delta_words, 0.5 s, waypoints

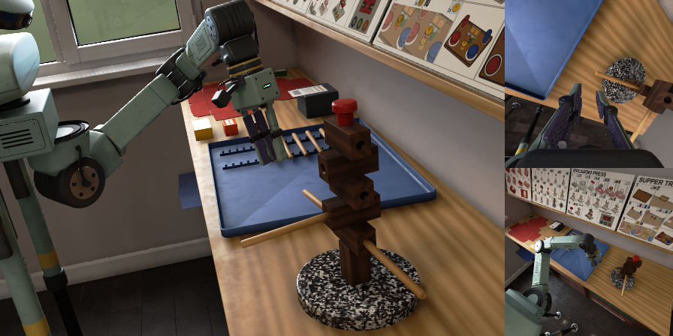R -10 374 936, 20 96 -20, 63 -28 -73, 24. Base. Camera 564, -5 39 92, 99 13 0

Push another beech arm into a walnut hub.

R left 4 down 26 away 181 tipaway 3 ccw 23 tipleft 6 B500500500
